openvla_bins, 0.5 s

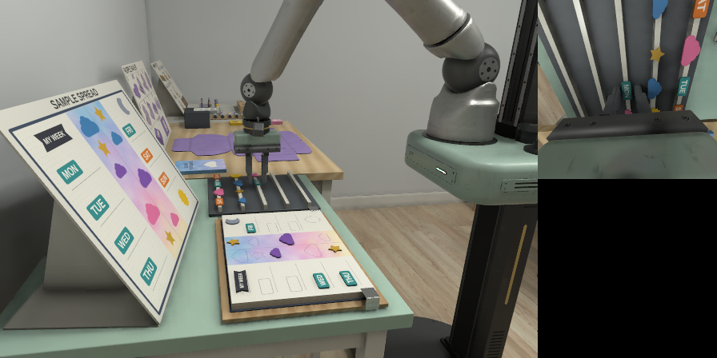R -31 -1 985, -1 94 33, -99 5 -16, 25. Base. Camera 356, 1 -94 -33

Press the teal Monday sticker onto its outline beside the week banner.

128 127 128 128 128 128 25 128 128 128
